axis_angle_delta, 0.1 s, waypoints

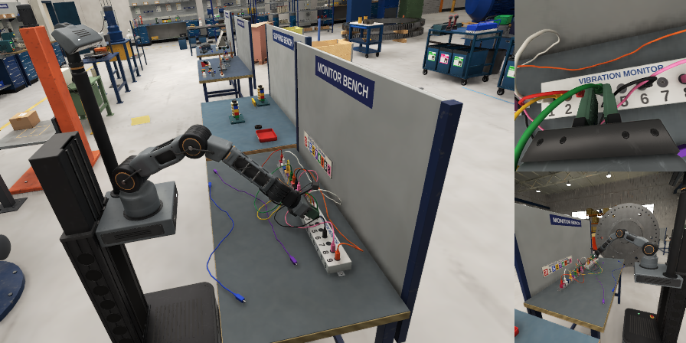R 722 -192 95, 71 -1 -70, -1 -100 0, 13. Base. Camera 387 -1137 853, 12 86 -49, 98 -18 -8

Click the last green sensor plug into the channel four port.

position: 0.0 0.0 -1.4; rotation: -0.82 0.37 0.44 0.4; gripper: 0.0
base: 0.0 0.0 0.0
